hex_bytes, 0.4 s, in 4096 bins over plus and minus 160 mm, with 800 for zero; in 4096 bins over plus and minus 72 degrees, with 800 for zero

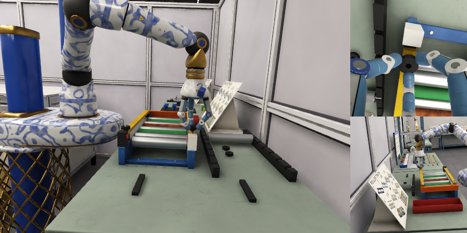R 64 156 666, 1 100 0, -92 0 39, 24, tips 0 -20 145, 18 10 146, -17 10 145. Base. Camera 286, 1 19 98, 100 -4 0

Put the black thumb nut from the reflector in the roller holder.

7F47DF692803800863F09800800800800800800800800800800800800
